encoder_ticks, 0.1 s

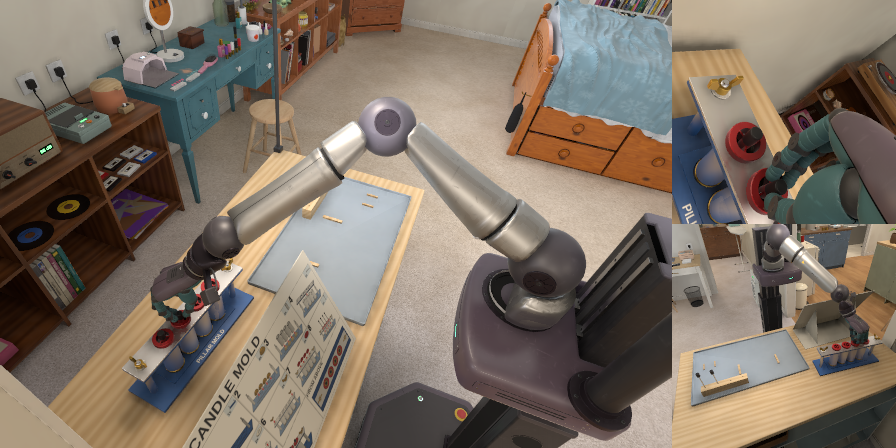R joints 11 67 43 74 -65 20 22, 698 199 152, 2 -1 -100, 85 53 1, 9, tips 15 34 124, 24 57 126, 6 59 125, -10 41 63, -21 39 57. Torso joints 858. Base. Camera 279 539 891, 20 -69 -70, -93 -35 8
2174,2812,2535,2889,1309,2281,2295,9,15,34,124,24,57,126,6,59,125,-10,41,63,-21,39,57,858,0,0,2048

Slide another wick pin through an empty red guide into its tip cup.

2172,2813,2535,2888,1309,2281,2295,17,15,30,124,23,62,126,6,64,125,-10,41,63,-21,39,57,858,0,0,2048
